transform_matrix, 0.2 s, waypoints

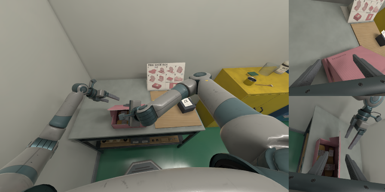R 464 66 300, 56 43 -71, 82 -16 55, 60. L 652 185 197, 23 -52 -82, -29 -84 45, 113. Base. Head -8 50. Camera 132 -9 835, 63 -9 -77, -14 -99 0
right matrix: -0.128 0.820 0.559 0.464 0.887 -0.158 0.435 0.066 0.445 0.551 -0.706 0.300; gripper: 0.060
left matrix: 0.929 -0.286 0.235 0.652 -0.129 -0.845 -0.519 0.185 0.347 0.452 -0.822 0.197; gripper: 0.113
base: 0.000 0.000 0.000
head: -0.141 0.873

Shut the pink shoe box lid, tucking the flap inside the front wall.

right matrix: -0.273 0.758 0.593 0.493 0.871 -0.067 0.487 0.068 0.408 0.649 -0.642 0.278
left matrix: 0.801 -0.597 0.038 0.665 -0.417 -0.603 -0.680 0.126 0.429 0.529 -0.732 0.182; gripper: 0.124
